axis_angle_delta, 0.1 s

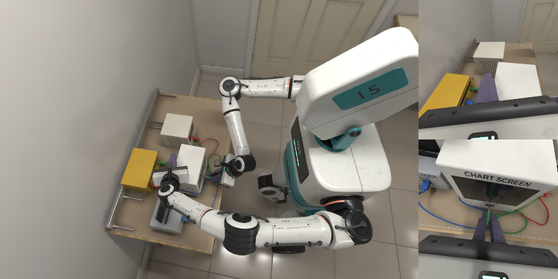R 438 -35 46, 51 -11 -85, -20 -98 1, 11. L 598 -85 164, 9 -81 -57, -99 -11 0, 0. Camera 401 361 1142, 4 -47 -88, -100 0 -4

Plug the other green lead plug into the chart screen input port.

right position: 0.6 -0.1 0.2; rotation: 0.00 -0.99 0.12 0.6; gripper: 0.0
left position: -0.3 0.1 0.0; rotation: 0.24 0.75 -0.61 0.4
